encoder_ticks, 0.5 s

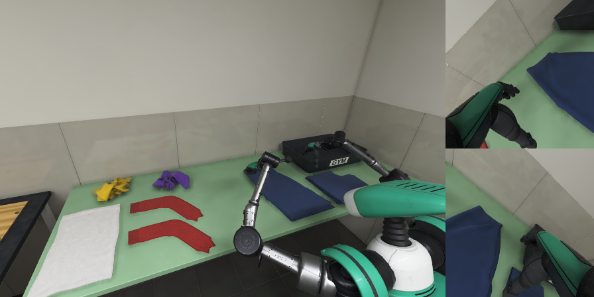R joints 124 32 -65 85 62 -92 45, 685 -121 201, 14 0 -99, 99 1 14, 96, tips 15 -12 123, 21 106 124, 4 107 125, -13 107 121, -28 102 104. L joints 112 48 -54 96 65 -92 35, 654 216 164, 9 -1 -100, -99 8 -9, 96, tips 15 12 123, 21 -106 124, 4 -106 125, -13 -107 122, -28 -104 102. Torso joints 63. Base. Camera -105 680 774, 84 -30 -45, -34 -94 1
3463,2416,1306,3016,2748,1007,2563,96,15,-12,123,21,106,124,4,107,125,-13,107,121,-28,102,104,3326,2597,1434,3144,2792,1005,2444,96,15,12,123,21,-106,124,4,-106,125,-13,-107,122,-28,-104,102,63,0,0,2048

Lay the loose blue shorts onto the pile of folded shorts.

3410,2428,1311,3033,2759,1039,2562,72,15,2,124,21,89,125,4,93,125,-13,93,121,-28,92,109,3300,2546,1414,3127,2766,1027,2483,72,15,-4,124,21,-91,126,4,-91,125,-12,-91,122,-28,-96,106,63,0,0,2048
